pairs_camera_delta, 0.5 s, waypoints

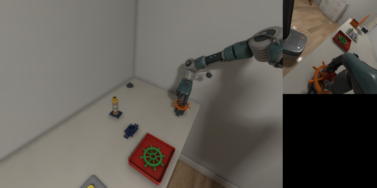R 256 49 776, -6 80 59, -42 52 -74, 20, tips 14 30 124, 24 62 125, 6 67 125, -10 43 56, -22 42 51. Base. Camera 567, 7 -80 -60

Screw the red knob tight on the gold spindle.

position x=+0 y=+0 z=+0 rotation rx=+0.2 ry=-0.1 rz=+0.2 grip=-14 thumb thumb_x=+8 thumb_y=+16 thumb_z=-4 index index_x=-2 index_y=-5 index_z=-1 middle middle_x=+0 middle_y=-9 middle_z=-3 ring ring_x=+0 ring_y=+0 ring_z=+0 little little_x=+0 little_y=+0 little_z=+0 | base forward=+0 left=-1 turn_left=+0.0
